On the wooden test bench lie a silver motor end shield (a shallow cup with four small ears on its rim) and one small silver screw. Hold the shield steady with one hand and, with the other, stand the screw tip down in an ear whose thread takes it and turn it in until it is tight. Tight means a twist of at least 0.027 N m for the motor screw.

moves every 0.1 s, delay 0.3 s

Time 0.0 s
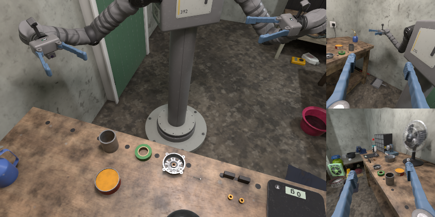C550 R417620401574507433433491426124e405657507 L589615449401507488488497599124e648666520

hold
Re503504495
Re508510488
Re512515482
Re514516479
R501500500500500500460e514515478 L500500500500500500466
R505501496500500503460e509509482 L498501497500499499500
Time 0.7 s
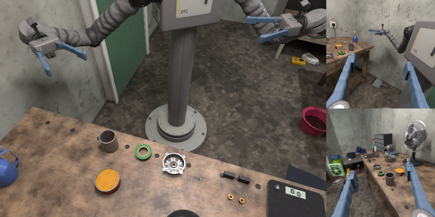C550 R417620401574507433433491426124e407660504 L589615449401507488488497599124e648666520

R512504491499499507460e503503488 L496502493501498498500
R523508483497499515460e497497491 L491505487502496497500
R535511475496499522460 L487507481503493495500
R544514467495499528460 L482510474504491494500
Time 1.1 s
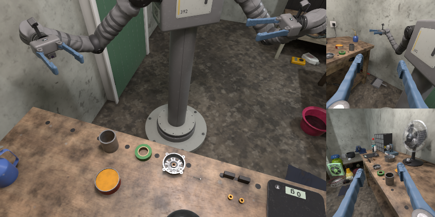C550 R419621399573509433434489426084e411664497 L588615448401508487487497599090e648665519

R550516463494498532460 L478513468506488492500
R552517461494498534464 L475514463506487491500
R553517461493498534500e483477473 L474514461506486490500e495497477
R553517461494498534500e482471467 L473515461506486490500e494496474
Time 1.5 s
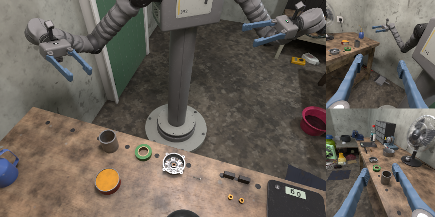C550 R433626388569528433443465426042e407661493 L582619440404516479477493597090e647665515

R553517461494498533500 L473516461506485490500e493496473
R551517463495496532500 L475516463506485490500e492495473
R549517465497494530500e485448447 L477515465505486491500
R542516469499493526500e490446447 L480514468505488493500
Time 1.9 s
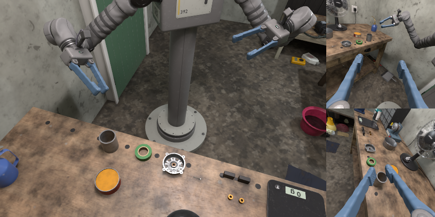C550 R452632373554551433466440428024e400650481 L572624426411530465460490591090e645664506

R533514475500493521500e496452453 L484513474504490494500
R526512480501493517500 L487511479503491495500
R523511482502494514500 L488510482502492496500
R524512481502494514500 L487510481502492496500
